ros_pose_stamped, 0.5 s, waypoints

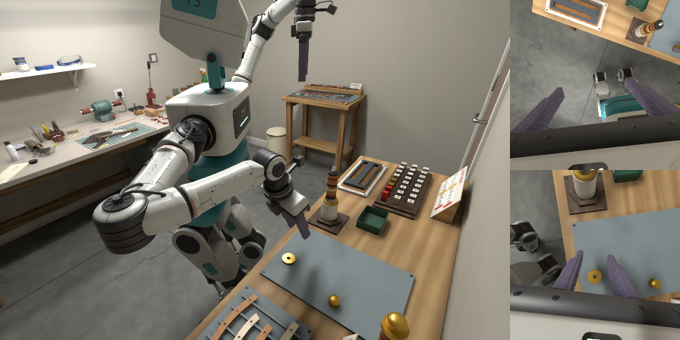R 362 -263 92, 26 27 -93, 73 -69 0, 48. L 337 160 439, 0 0 -100, 0 -100 0, 128. Base. Camera 389 -832 604, -22 85 -49, 97 22 -5
right_pose: {position: {x: 0.3616, y: -0.2627, z: 0.0917}, orientation: {x: -0.902, y: -0.388, z: -0.177, w: 0.076}}
right_gripper: {position: 0.0476}
left_pose: {position: {x: 0.3367, y: 0.1601, z: 0.4392}, orientation: {x: 1.000, y: 0.001, z: 0.000, w: 0.002}}
left_gripper: {position: 0.1280}
base: {forward: 0.0000, left: 0.0000, turn_left: 0.000}

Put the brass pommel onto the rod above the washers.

right_pose: {position: {x: 0.3393, y: -0.3005, z: 0.0477}, orientation: {x: -0.912, y: -0.364, z: -0.176, w: 0.069}}
left_pose: {position: {x: 0.3359, y: 0.1595, z: 0.4384}, orientation: {x: 1.000, y: 0.001, z: 0.000, w: 0.001}}
base: {forward: -0.0006, left: 0.0000, turn_left: 0.000}
